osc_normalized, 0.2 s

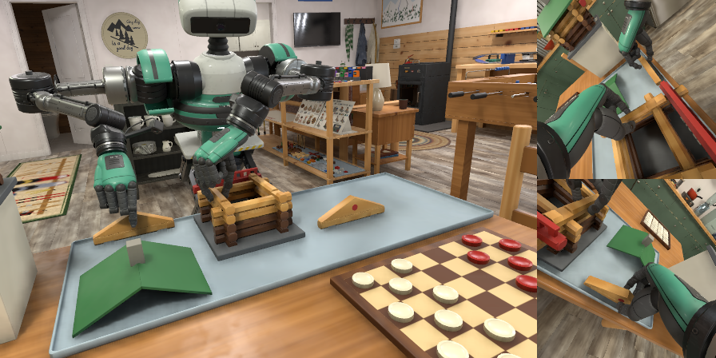R 482 -335 49, 0 0 -100, 100 0 0, 14, tips 15 27 124, 15 67 126, 6 44 74, -10 40 66, -21 39 60. L 574 -173 97, 0 -1 -100, -2 100 -1, 6, tips 15 -31 124, 16 -60 125, 7 -45 62, -10 -43 56, -22 -41 51. Base. Camera 1216 -326 340, -88 36 -32, 40 91 -6

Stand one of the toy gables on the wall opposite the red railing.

[0.001, -0.001, -0.002, 0.000, 0.000, 0.000, 0.76, 0.000, 0.016, 0.000, 0.004, -0.018, 0.000, 0.000, 0.000, 0.000, 0.000, 0.000, 0.000, 0.000, 0.000, 0.000, 0.000, 0.000, 0.000, 0.000, 0.000, 0.000, 1.00, 0.000, 0.012, 0.007, -0.001, -0.017, 0.006, 0.000, 0.000, 0.000, 0.000, 0.000, 0.000, 0.000, 0.000, 0.000, 0.000, 0.000, 0.000]
